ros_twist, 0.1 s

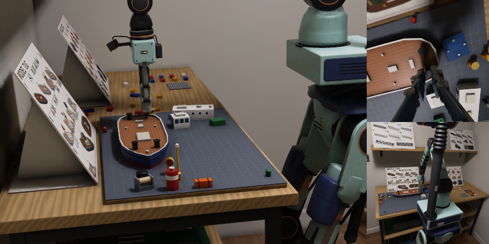R 521 -33 903, 0 0 -100, -1 -100 0, 14. Base. Camera 646 1595 1321, -13 -95 -28, -99 15 -4

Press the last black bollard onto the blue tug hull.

twist: {linear: {x: 0.000, y: 0.000, z: 0.000}, angular: {x: 0.00, y: 0.00, z: 0.00}}
gripper: {position: 0.000}
cmd_vel: {linear: {x: 0.000, y: 0.000}, angular: {z: 0.00}}
